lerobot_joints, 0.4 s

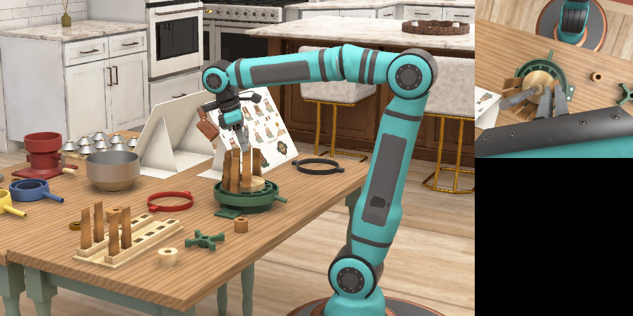R joints 0 -16 116 -7 98 -21, 418 -28 206, -30 -13 -94, -36 93 -1, 6. Camera -358 1987 798, 35 -89 -28, -93 -37 0
{"j1.pos": -0.1, "j2.pos": -16.4, "j3.pos": 115.8, "j4.pos": -7.4, "j5.pos": 98.3, "j6.pos": -20.6, "grip.pos": 5}

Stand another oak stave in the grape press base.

{"j1.pos": -0.1, "j2.pos": -16.5, "j3.pos": 116.9, "j4.pos": -7.4, "j5.pos": 97.0, "j6.pos": -20.6, "grip.pos": 0}
